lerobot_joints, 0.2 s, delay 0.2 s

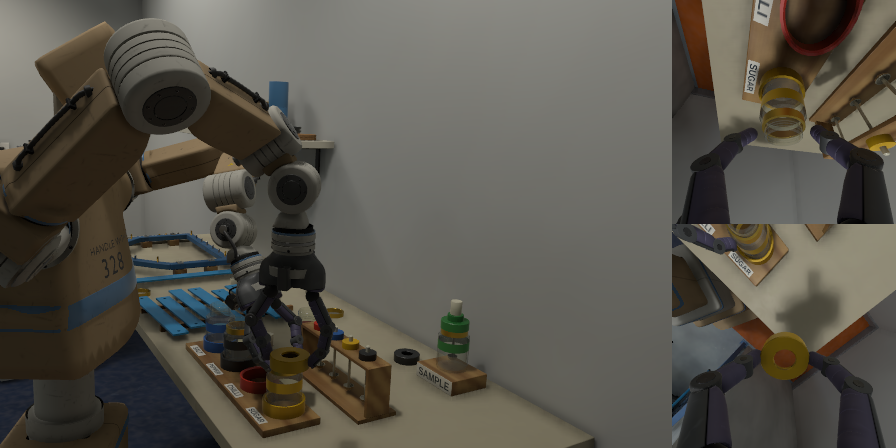R joints 141 24 -133 110 -58 36 -169, 377 -244 190, 0 0 -100, 92 -38 0, 49, tips 0 -32 145, 0 33 146. L joints 111 -3 -107 108 -55 -16 66, 378 -57 110, 37 -37 -85, 71 71 1, 61, tips 0 39 146, 0 -39 146. Torso joints 484. Base. Camera 324 -1068 527, 13 97 -18, 99 -13 4
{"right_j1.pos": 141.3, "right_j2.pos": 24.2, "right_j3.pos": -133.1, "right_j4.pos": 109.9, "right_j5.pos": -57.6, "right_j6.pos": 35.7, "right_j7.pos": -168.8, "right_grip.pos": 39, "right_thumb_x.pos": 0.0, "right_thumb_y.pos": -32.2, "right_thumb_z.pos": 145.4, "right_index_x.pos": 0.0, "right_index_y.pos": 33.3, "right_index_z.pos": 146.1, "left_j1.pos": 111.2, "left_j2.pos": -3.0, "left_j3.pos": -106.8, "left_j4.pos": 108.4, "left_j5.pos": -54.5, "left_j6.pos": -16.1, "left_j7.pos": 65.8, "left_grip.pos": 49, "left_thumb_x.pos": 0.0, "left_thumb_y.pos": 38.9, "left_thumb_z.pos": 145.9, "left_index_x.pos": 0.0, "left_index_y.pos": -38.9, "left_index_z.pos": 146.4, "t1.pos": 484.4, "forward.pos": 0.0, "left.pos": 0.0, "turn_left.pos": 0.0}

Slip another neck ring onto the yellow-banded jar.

{"right_j1.pos": 134.9, "right_j2.pos": 11.5, "right_j3.pos": -125.3, "right_j4.pos": 104.1, "right_j5.pos": -55.6, "right_j6.pos": 35.4, "right_j7.pos": -157.5, "right_grip.pos": 27, "right_thumb_x.pos": 0.0, "right_thumb_y.pos": -8.5, "right_thumb_z.pos": 138.2, "right_index_x.pos": 0.0, "right_index_y.pos": -3.5, "right_index_z.pos": 133.2, "left_j1.pos": 120.0, "left_j2.pos": 4.4, "left_j3.pos": -102.7, "left_j4.pos": 111.1, "left_j5.pos": -60.1, "left_j6.pos": 3.2, "left_j7.pos": 64.8, "left_grip.pos": 62, "left_thumb_x.pos": 0.0, "left_thumb_y.pos": 47.9, "left_thumb_z.pos": 145.9, "left_index_x.pos": 0.0, "left_index_y.pos": -47.4, "left_index_z.pos": 146.2, "t1.pos": 485.9, "forward.pos": 0.0, "left.pos": 0.0, "turn_left.pos": 0.0}
